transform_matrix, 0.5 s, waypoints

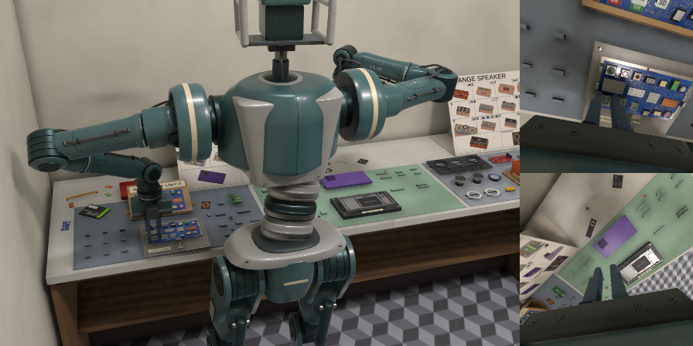R 401 -329 241, 1 1 -100, -49 -87 -1, 15. L 224 307 26, 0 0 -100, 0 -100 0, 17. Base. Camera -1133 382 953, 84 -24 -48, -27 -96 1
right matrix: 0.869 -0.494 0.008 0.401 -0.494 -0.869 0.006 -0.329 0.004 -0.009 -1.000 0.241; gripper: 0.015
left matrix: 1.000 -0.003 -0.001 0.224 -0.003 -1.000 0.000 0.307 -0.001 0.000 -1.000 0.026; gripper: 0.017
base: 0.000 0.000 0.000

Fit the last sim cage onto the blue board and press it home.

right matrix: 0.869 -0.494 0.008 0.401 -0.494 -0.869 0.006 -0.328 0.004 -0.009 -1.000 0.241
left matrix: 1.000 -0.003 -0.001 0.224 -0.003 -1.000 0.000 0.308 -0.001 0.000 -1.000 0.029; gripper: 0.020
